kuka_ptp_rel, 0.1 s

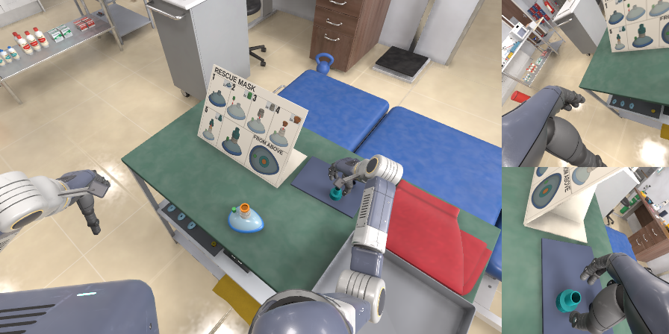R joints 59 47 -32 63 47 -75 -40, 541 -498 78, 0 0 -100, 98 17 0, 52, tips 15 13 124, 23 80 126, 7 80 125, -10 40 66, -22 39 59. L joints 37 83 -51 119 62 -115 61, 431 144 331, 0 0 -100, -100 0 0, 96, tips 15 12 123, 21 -106 124, 4 -106 125, -13 -107 122, -28 -104 102. Torso joints 612. Base. Camera 42 -163 888, 61 -6 -79, -16 -99 -5

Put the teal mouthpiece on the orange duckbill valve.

R: PTP_REL {A1 -0.09, A2 -0.54, A3 -0.01, A4 -0.57, A5 -0.11, A6 0.83, A7 -0.59}
R: GRIP(51.8)
